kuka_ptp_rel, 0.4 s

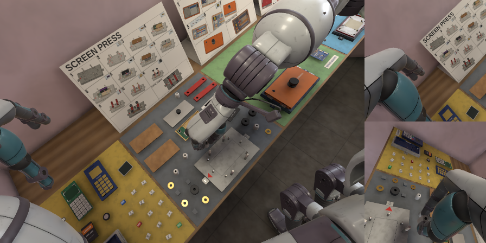R joints 132 -9 -87 102 81 -58 25, 423 436 114, 0 -1 -100, 1 100 -1, 3, tips 22 41 153, 24 74 155, 9 55 79. L joints 41 76 52 91 78 -109 -10, 490 770 326, 0 0 -100, -100 0 0, 119, tips 21 14 152, 30 -130 154, 6 -130 154. Torso joints 275. Camera 238 543 648, 47 -12 -88, -43 -90 -10

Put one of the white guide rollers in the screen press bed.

R: PTP_REL {A1 -1.79, A2 -1.16, A3 -3.59, A4 1.73, A5 -4.61, A6 2.26, A7 4.01}
R: GRIP(0.0)
L: PTP_REL {A1 -0.08, A2 -0.21, A3 0.03, A4 0.18, A5 -0.14, A6 -0.03, A7 -0.01}
SET_torso({t1 1.9})
